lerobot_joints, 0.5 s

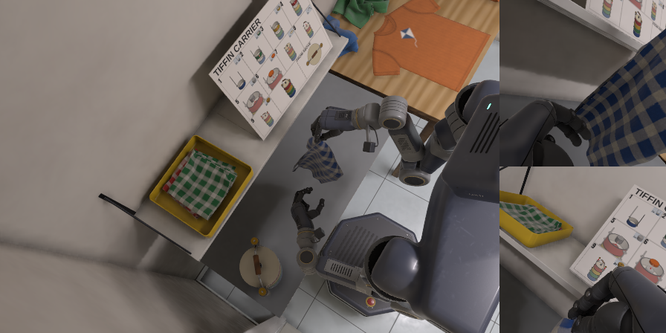R joints -44 15 25 137 0 -95 4, 404 -57 432, 25 24 -94, 92 23 31, 0, tips 15 43 126, 25 53 126, 8 53 126, -10 43 56, -22 42 51. L joints 5 -20 7 95 80 -65 -29, 346 55 216, -7 -90 -43, -99 12 -9, 38, tips 15 -20 124, 24 -73 126, 6 -74 126, -10 -40 66, -21 -39 59. Torso joints 794. Base. Camera 206 372 1484, 29 -21 -93, -82 -56 -13
{"right_j1.pos": -43.6, "right_j2.pos": 14.7, "right_j3.pos": 25.3, "right_j4.pos": 137.1, "right_j5.pos": 0.5, "right_j6.pos": -94.7, "right_j7.pos": 3.8, "right_grip.pos": 0, "right_thumb_x.pos": 14.9, "right_thumb_y.pos": 42.8, "right_thumb_z.pos": 125.6, "right_index_x.pos": 25.0, "right_index_y.pos": 52.6, "right_index_z.pos": 126.4, "right_middle_x.pos": 7.8, "right_middle_y.pos": 53.3, "right_middle_z.pos": 126.4, "right_ring_x.pos": -10.0, "right_ring_y.pos": 43.2, "right_ring_z.pos": 55.7, "right_little_x.pos": -21.8, "right_little_y.pos": 41.9, "right_little_z.pos": 50.7, "left_j1.pos": 4.7, "left_j2.pos": -19.8, "left_j3.pos": 7.4, "left_j4.pos": 95.0, "left_j5.pos": 80.5, "left_j6.pos": -65.1, "left_j7.pos": -29.2, "left_grip.pos": 40, "left_thumb_x.pos": 14.7, "left_thumb_y.pos": -20.3, "left_thumb_z.pos": 124.3, "left_index_x.pos": 23.6, "left_index_y.pos": -73.3, "left_index_z.pos": 125.9, "left_middle_x.pos": 5.9, "left_middle_y.pos": -73.6, "left_middle_z.pos": 125.7, "left_ring_x.pos": -10.2, "left_ring_y.pos": -40.4, "left_ring_z.pos": 66.2, "left_little_x.pos": -21.0, "left_little_y.pos": -39.4, "left_little_z.pos": 59.2, "t1.pos": 794.0, "forward.pos": 0.0, "left.pos": 0.0, "turn_left.pos": 0.0}

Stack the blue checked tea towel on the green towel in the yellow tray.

{"right_j1.pos": -43.6, "right_j2.pos": 14.8, "right_j3.pos": 25.3, "right_j4.pos": 137.0, "right_j5.pos": 0.5, "right_j6.pos": -94.7, "right_j7.pos": 3.8, "right_grip.pos": 0, "right_thumb_x.pos": 17.6, "right_thumb_y.pos": 67.5, "right_thumb_z.pos": 116.1, "right_index_x.pos": 21.1, "right_index_y.pos": 40.8, "right_index_z.pos": 121.8, "right_middle_x.pos": 5.3, "right_middle_y.pos": 42.5, "right_middle_z.pos": 120.5, "right_ring_x.pos": -10.1, "right_ring_y.pos": 43.5, "right_ring_z.pos": 55.6, "right_little_x.pos": -21.1, "right_little_y.pos": 41.1, "right_little_z.pos": 51.3, "left_j1.pos": 5.8, "left_j2.pos": -23.0, "left_j3.pos": 6.2, "left_j4.pos": 92.4, "left_j5.pos": 82.5, "left_j6.pos": -61.5, "left_j7.pos": -36.3, "left_grip.pos": 41, "left_thumb_x.pos": 14.8, "left_thumb_y.pos": -20.0, "left_thumb_z.pos": 124.3, "left_index_x.pos": 23.6, "left_index_y.pos": -73.4, "left_index_z.pos": 125.9, "left_middle_x.pos": 5.8, "left_middle_y.pos": -72.8, "left_middle_z.pos": 125.6, "left_ring_x.pos": -10.2, "left_ring_y.pos": -40.4, "left_ring_z.pos": 66.4, "left_little_x.pos": -21.4, "left_little_y.pos": -39.5, "left_little_z.pos": 58.7, "t1.pos": 794.0, "forward.pos": 0.0, "left.pos": 0.1, "turn_left.pos": 0.0}
